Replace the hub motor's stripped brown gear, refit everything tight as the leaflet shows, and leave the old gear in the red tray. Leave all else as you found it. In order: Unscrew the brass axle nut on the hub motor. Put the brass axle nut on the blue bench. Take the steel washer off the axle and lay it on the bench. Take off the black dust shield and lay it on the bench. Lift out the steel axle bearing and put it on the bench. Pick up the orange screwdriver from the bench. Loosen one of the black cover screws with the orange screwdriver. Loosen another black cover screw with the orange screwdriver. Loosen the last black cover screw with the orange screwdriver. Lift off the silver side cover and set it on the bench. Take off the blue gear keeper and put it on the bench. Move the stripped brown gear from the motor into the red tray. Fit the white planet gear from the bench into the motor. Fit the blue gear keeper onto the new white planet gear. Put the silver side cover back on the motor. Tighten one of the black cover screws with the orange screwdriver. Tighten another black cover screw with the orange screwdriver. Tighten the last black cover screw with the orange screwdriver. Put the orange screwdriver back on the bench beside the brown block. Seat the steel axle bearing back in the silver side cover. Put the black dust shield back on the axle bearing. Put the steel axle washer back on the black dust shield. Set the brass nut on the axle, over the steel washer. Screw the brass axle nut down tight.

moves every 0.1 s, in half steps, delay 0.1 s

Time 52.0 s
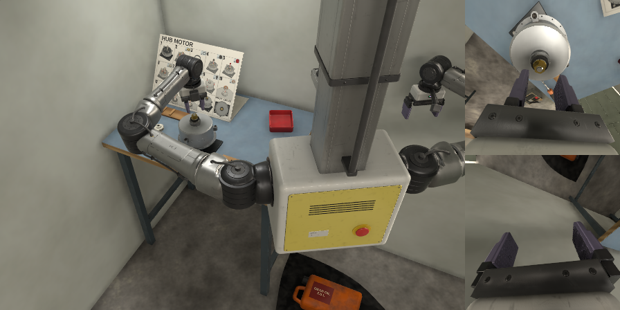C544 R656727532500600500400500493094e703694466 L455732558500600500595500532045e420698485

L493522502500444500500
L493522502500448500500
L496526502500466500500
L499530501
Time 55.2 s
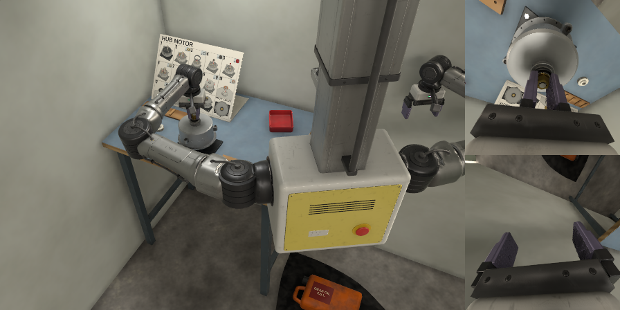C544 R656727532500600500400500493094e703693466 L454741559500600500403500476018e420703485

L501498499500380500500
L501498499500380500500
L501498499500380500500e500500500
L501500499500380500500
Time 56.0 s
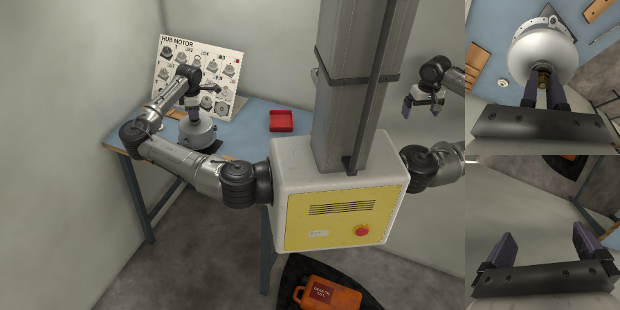C544 R656727532500600500400500493094e703693466 L454741558500600500530500405018e420703485

L503500500500406500500e500500500
L503500500500452500500
hold
hold
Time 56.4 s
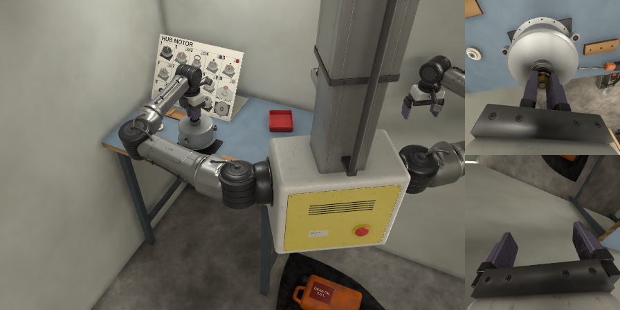C544 R656727532500600500400500493094e703694466 L454741558500600500567500426018e420703485

L501500499500500500510
L501500499500500500509
hold
hold
L500500500500510500500
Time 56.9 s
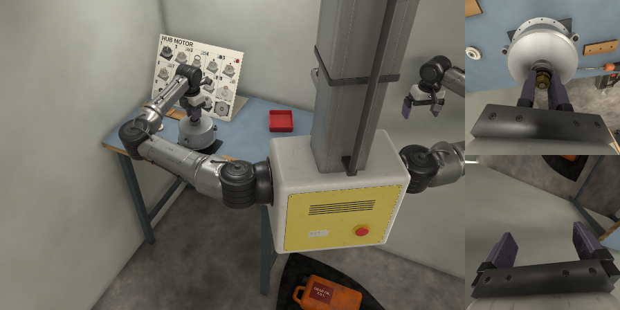C544 R656727532500600500400500493094e703694466 L454741558500600500567500426027e420703485

L499498501500550500500
L499500501500592500500
L500500500500616500500e499492499
L500500500500620500500
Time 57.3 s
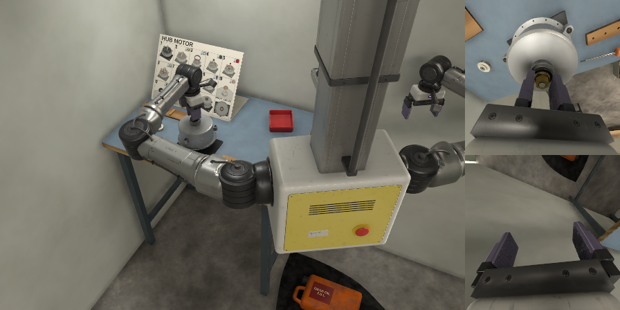C544 R656727532500600500400500493094e703694466 L454741558500600499528499404027e420703485

L500498500500620500500
L500500500500620500500
L500500500500622500500
L500500500500620500500e500496500
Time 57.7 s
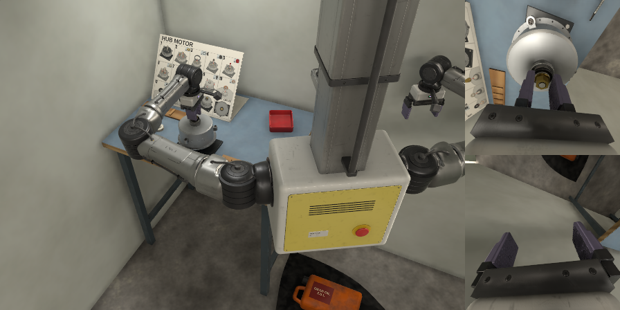C544 R656727532500600500400500493094e703694466 L454741558500600500444500417027e420703485

L500500500500620500500
L500500500500620500500
L500502500499620499500
L500500500500620500500e499494499
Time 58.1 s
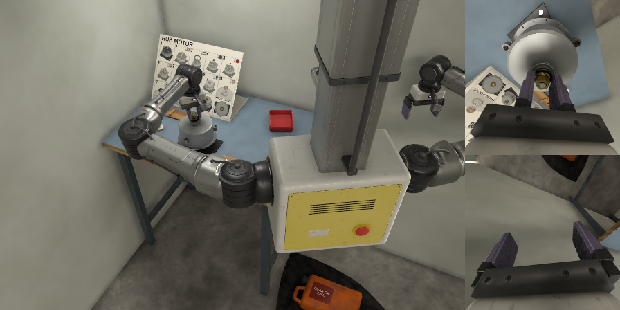C544 R656728532500600500400500493094e703693466 L454741558500600500401500489027e420703485

L500500500500620500500
L500498500500620500500
L500500500500620500500
L500500500500622500500e499492499
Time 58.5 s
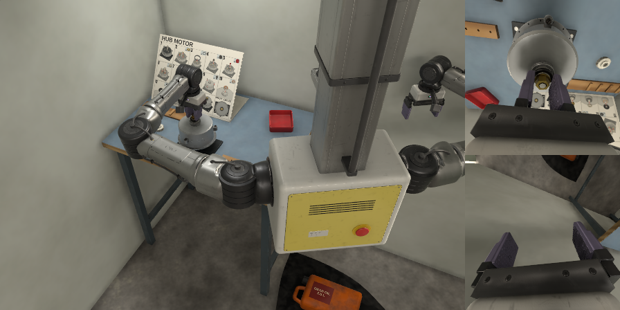C544 R656727532500600500400500493094e703694466 L454741558500600500427500569027e420702484

L500500500500620500500
L500498500500620500500
L500500500500620500500
L500500500500620500500
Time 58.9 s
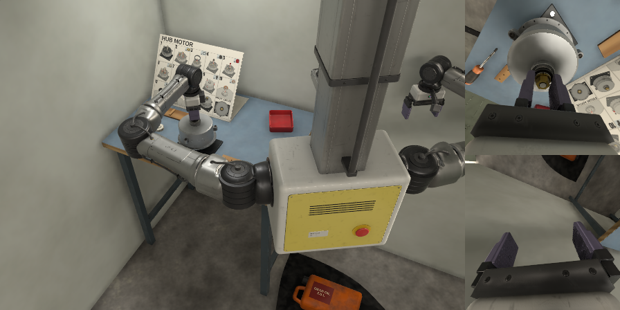C544 R656727532500600500400500493094e703694466 L454741558500600500506500600027e420702484

L500502500500620500500e500496500
L500500500500620500500
L500500500500620500500
L500502500500612500500
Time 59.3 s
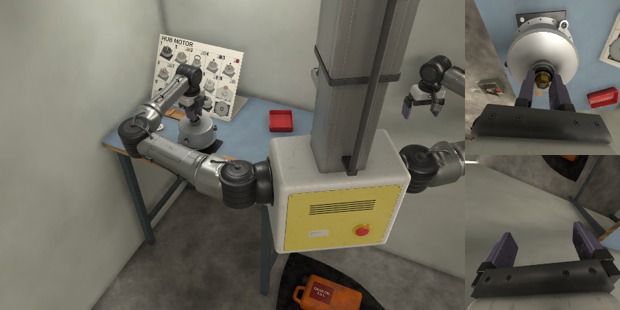C544 R656727532500600500400500493094e703693466 L454741558500600500580500560027e420701484

L500500500500574500500
hold
hold
hold
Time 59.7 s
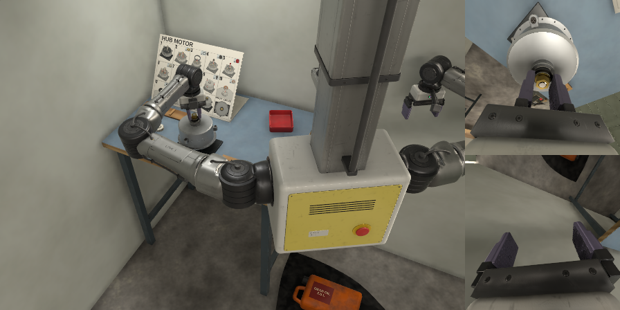C544 R656727532500600500400500493094e703693466 L454741558500600500598500520027e420702485

L500500500500500500473
hold
hold
hold
hold
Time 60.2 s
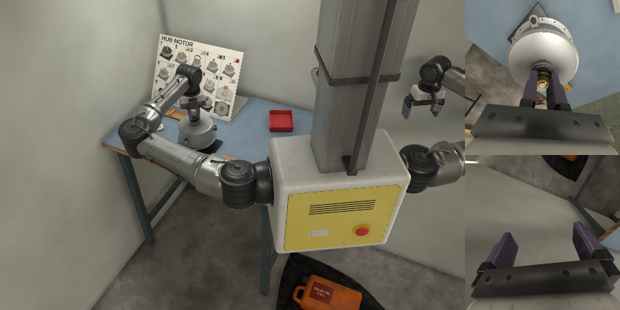C544 R656727532500600500400500493094e703693466 L454741558500600500598500520019e420702485

hold
L500500500500474500500e499492499
L500500500500428500500
L500500500500392500500
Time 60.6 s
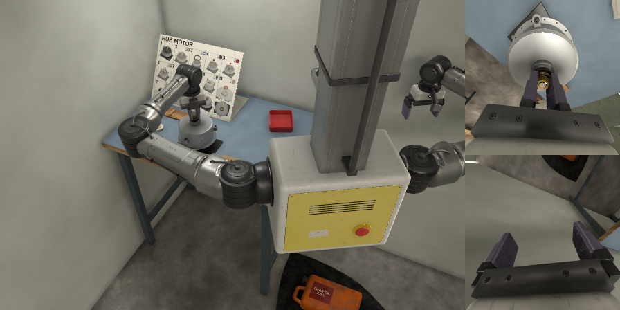C544 R656727532500600500400500493094e703694466 L454741558500600500586500551018e420701485

L500500500500380500500
L500500500500380500500
L500500500500380500500e500498500
L500500500500380500500
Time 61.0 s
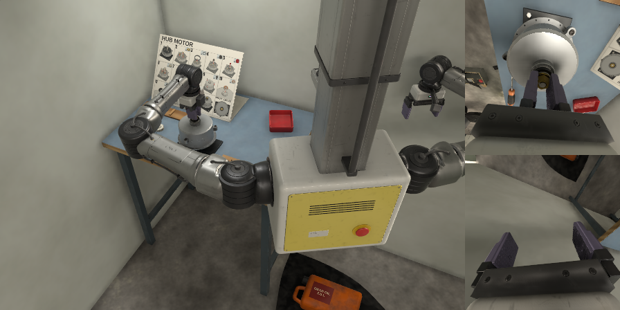C544 R656727532500600500400500493094e703694466 L454741558500600500526500596018e420702485

L500500500500380500500
L500500500500380500500
L500500500500380500500e500498500
L500500500500380500500
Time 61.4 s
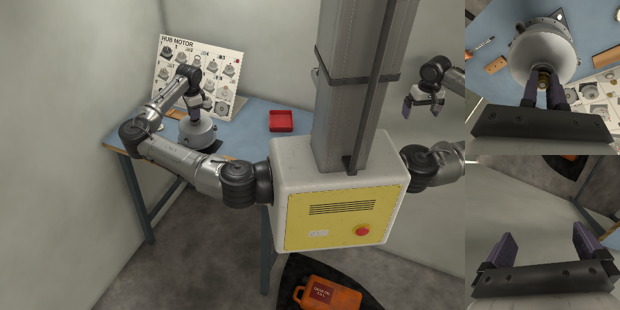C544 R656727532500600500400500493094e703693466 L454741558500600500443500582018e420702485

L499500499500380500500
L499500499500380500500
L500500497500378500500e499498499
L501500499500380500500
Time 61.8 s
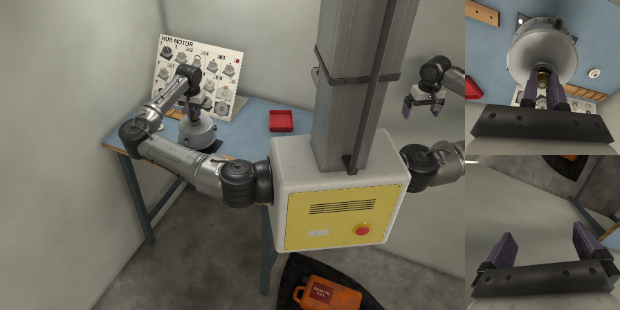C544 R656727532500600500400500493094e703693466 L454741559500600500400500499018e420702484

L501500499500378500500
L501500499500380500500
L501500499500378500500e500500500
L501500499500380500500
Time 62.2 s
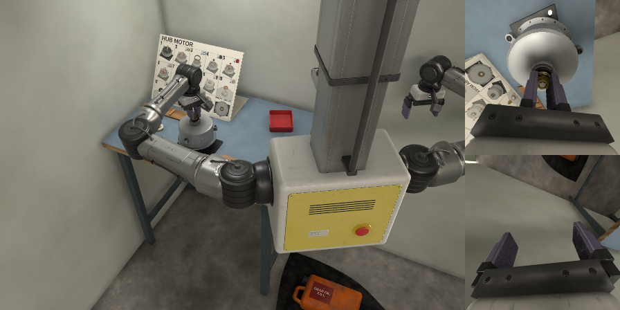C544 R656727532500600500400500493094e703693466 L454741559500600500429500430018e420703485

L501500499500380500500
L501500499500380500500e500502500
L501500499500380500500
L501500499500380500500e500500500
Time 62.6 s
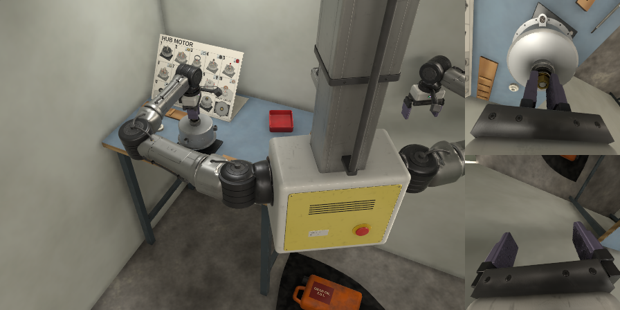C544 R656727532500600500400500493094e703693466 L454741558500600500519500402018e420703485

L501500499500378500500
L503500500500406500500
L501500501500452500500
hold
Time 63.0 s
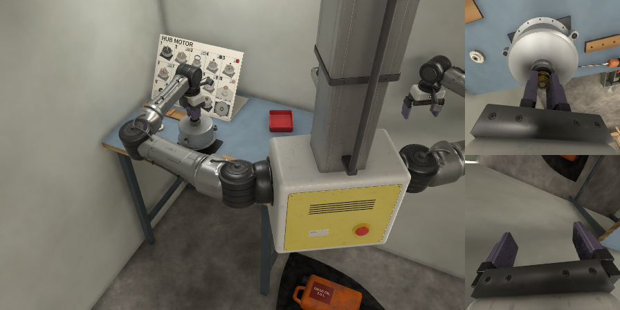C544 R656727532500600500400500493094e703693466 L454741558500600500566500425018e420704485

hold
hold
L500500500501500499510
L500500500501500499509
L501500501500500500500
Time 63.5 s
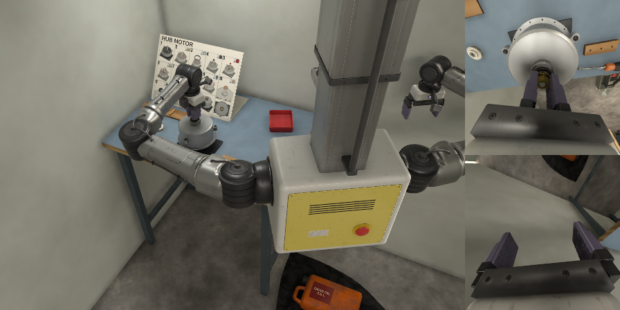C544 R656727532500600500400500493094e703693466 L454741558500600500567500426018e420704484

hold
L500500500
hold
L499500499500526500500
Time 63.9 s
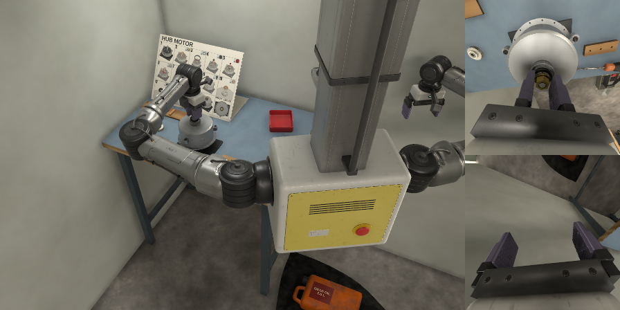C544 R656727532500600500400500493094e703693466 L454741558500600500567500426027e420704485

L500500500500572500500e499494499
L500500500500606500500
L500500500500620500500
L500500500500620500500e499492499
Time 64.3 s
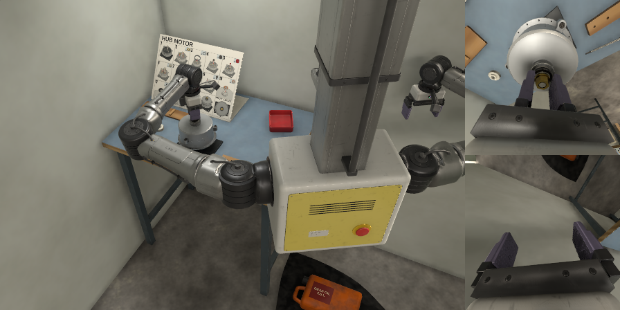C544 R656727532500600500400500493094e703693466 L454741558500600500496500400027e420703485

L500500500500622500500
L500498500500620500500
L500500500500620500500
L500500500500622500500
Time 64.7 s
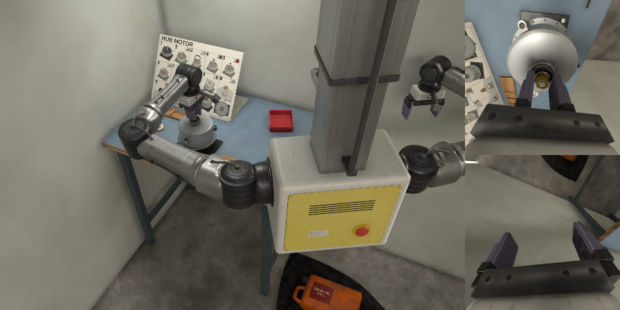C544 R656727532500600500400500493094e703694466 L454741558500600500428500431027e420702484

L500500500500620500500e500498500
L500500500500620500500
L500500500500620500500
L500502500500620500500e499492499
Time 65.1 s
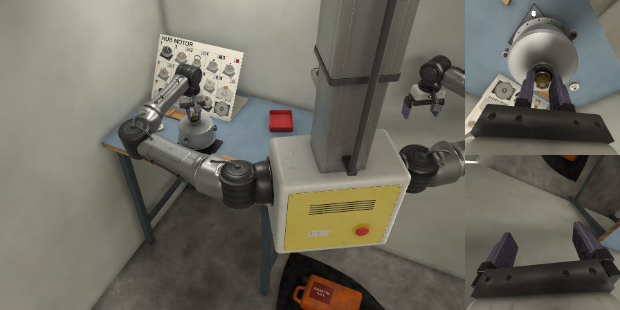C544 R656727532500600500400500493094e703693466 L454741558500600500401500510027e420702484

L500500500500620500500
L500498500500620500500
L500500500500620500500
L500502500501620501500
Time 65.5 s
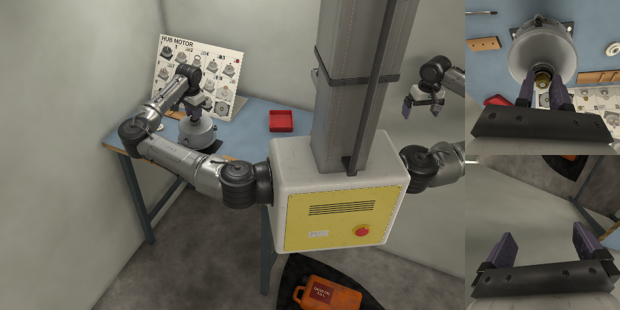C544 R656727532500600500400500493094e703694466 L454741558500600500453500588027e420702485

L500500500501620501500e500498500
L500500500500620500500
L500500500500622500500
L500500500500620500500e499492499
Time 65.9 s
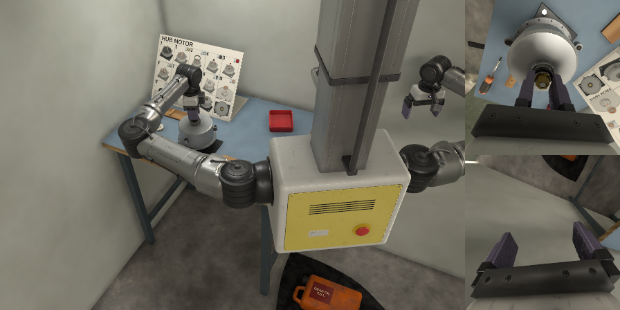C544 R656727532500600500400500493094e703693466 L454741558500600500527500596027e420702484

L500498500500620500500
L500498500500620500500
L500500500500622500500
L500500500500596500500
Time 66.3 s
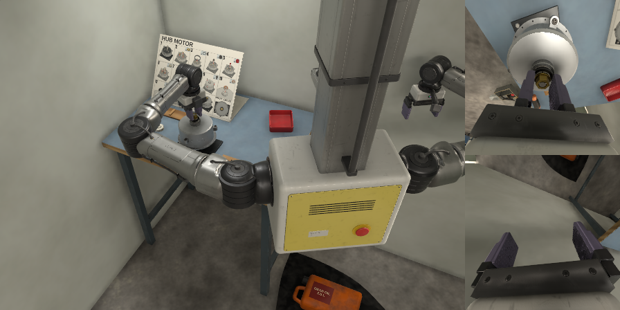C544 R656727532500600500400500493094e703694466 L454741558500600500591500541027e420701485

L500502500500548500500
hold
L500500500
L500500500500500500500
hold
hold
L500500500500500500473
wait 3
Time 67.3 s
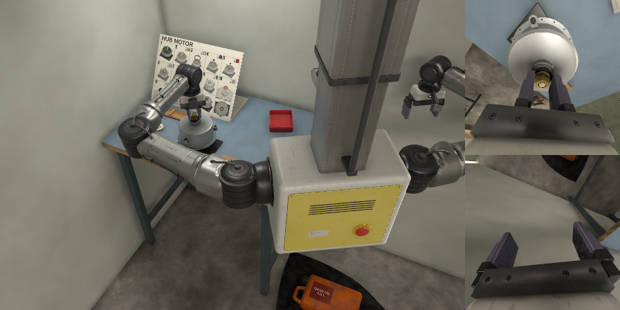C544 R656727532500600500400500493094e703694466 L454741558500600500598500520027e420701485

hold
hold
hold
hold
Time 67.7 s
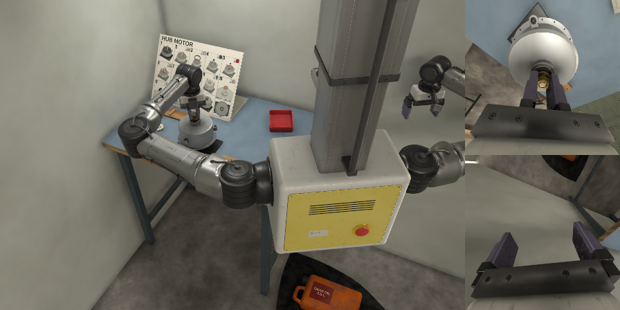C544 R656727532500600500400500493094e703694466 L454741558500600500598500520018e420701485

L500500500500474500500
L500500500500428500500e500498500
L500500500500392500500
L500500500500380500500
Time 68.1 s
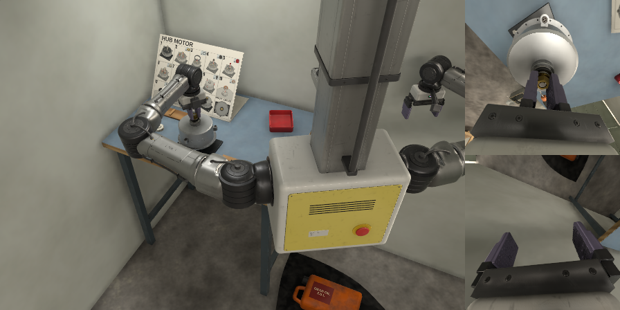C544 R656727532500600500400500493094e703693466 L454741558500600500580500560018e420701485

L500500500500380500500e499496499
L500500500500380500500
L500500500500380500500
L500500500500380500500
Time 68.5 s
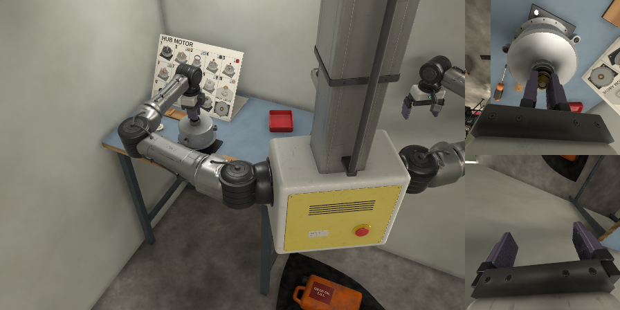C544 R656727532500600500400500493094e703694466 L454741558500600500495500600018e420701484

L500500500500380500500
L500500500500378500500e500500500
L500500500500378500500
L500500500500380500500
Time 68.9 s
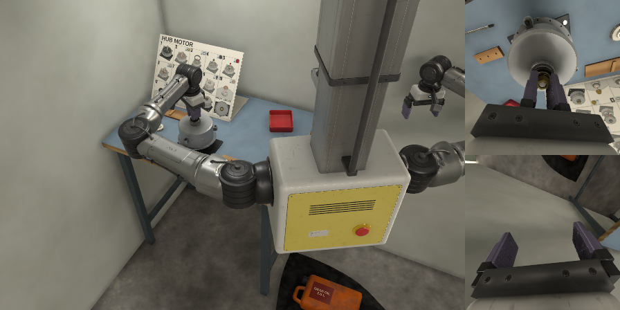C544 R656727532500600500400500493094e703693466 L454741558500600500427500568018e420702485

L500500500500380500500e500500500
L500500500500380500500
L500500500500380500500
L501500499500378500500
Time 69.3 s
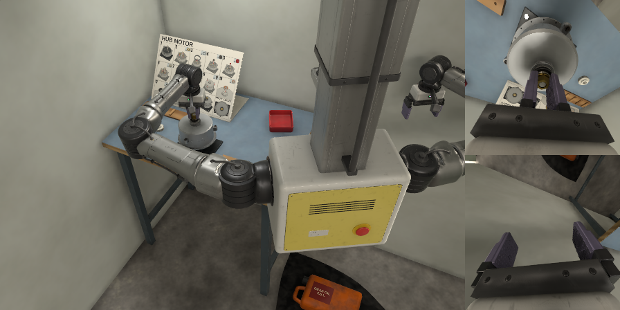C544 R656727532500600500400500493094e703693466 L454741558500600500403500477018e420702485

L501500499500378500500e499496499
L501500499500380500500
L501500499500380500500
L501500499500380500500
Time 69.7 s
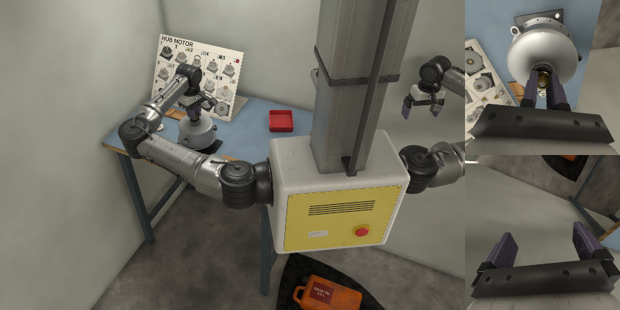C544 R656727532500600500400500493094e703694466 L454741558500600500446500416018e420702485

L501500499500380500500
L501500499500380500500e500498500
L501500499500380500500
L500500500500380500500
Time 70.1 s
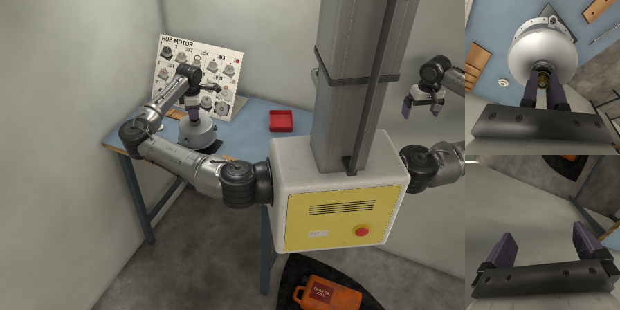C544 R656727532500600500400500493094e703693466 L454741558500600500529500404018e420703485

L500500500500406500500
L500500500500452500500
L500500500500486500500
hold
